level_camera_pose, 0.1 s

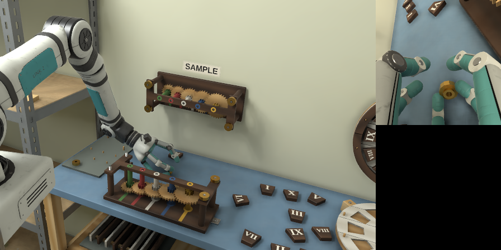R -19 639 1011, 85 45 -26, -43 89 13, 48, tips 0 -31 147, 30 -10 147, 20 26 147, -20 26 147, -30 -10 147. Base. Camera 688, 3 43 90, 100 -6 0
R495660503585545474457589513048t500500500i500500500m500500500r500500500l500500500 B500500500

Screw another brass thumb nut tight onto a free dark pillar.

R494660503590533472468594510033m489498497r512496497
